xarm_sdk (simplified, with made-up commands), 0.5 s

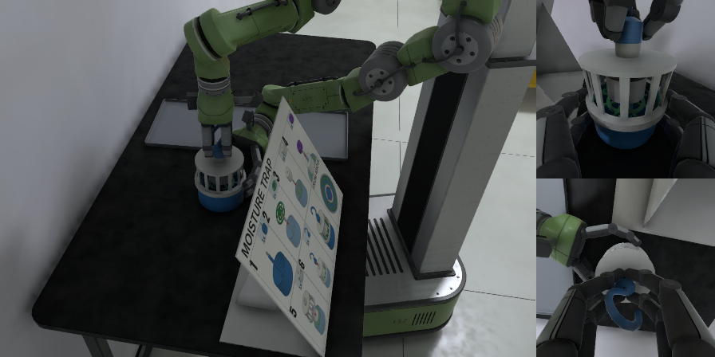R 511 194 139, 0 0 -100, 11 99 0, 0, tips 19 -8 144, 18 6 144, -18 8 144, -18 -8 144. L 504 183 42, 57 80 -21, 81 -58 0, 103, tips 18 61 147, 18 -58 147, -18 -54 147, -18 55 147. Base. Camera 521 1006 823, -10 -72 -69, -99 13 1
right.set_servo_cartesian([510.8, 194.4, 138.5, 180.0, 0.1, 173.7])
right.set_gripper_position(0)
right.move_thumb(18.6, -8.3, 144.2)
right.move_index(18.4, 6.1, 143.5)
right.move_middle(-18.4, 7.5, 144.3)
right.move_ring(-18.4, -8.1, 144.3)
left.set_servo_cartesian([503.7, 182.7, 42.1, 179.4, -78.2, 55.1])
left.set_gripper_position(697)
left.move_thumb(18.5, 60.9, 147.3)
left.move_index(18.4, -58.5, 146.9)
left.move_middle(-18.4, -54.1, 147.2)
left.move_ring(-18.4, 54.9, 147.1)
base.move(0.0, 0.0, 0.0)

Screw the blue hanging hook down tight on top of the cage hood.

right.set_servo_cartesian([510.6, 194.8, 139.8, 180.0, 0.0, 113.6])
right.move_thumb(18.3, 6.2, 136.3)
right.move_index(18.4, -14.5, 132.0)
right.move_middle(-18.4, -15.9, 130.9)
right.move_ring(-18.4, 14.5, 131.3)
left.set_servo_cartesian([504.0, 183.2, 41.6, 179.5, -78.1, 55.1])
left.set_gripper_position(596)
left.move_thumb(18.7, 49.1, 148.5)
left.move_index(19.4, -35.9, 147.9)
left.move_middle(-17.4, -33.1, 147.2)
left.move_ring(-17.4, 31.9, 147.1)
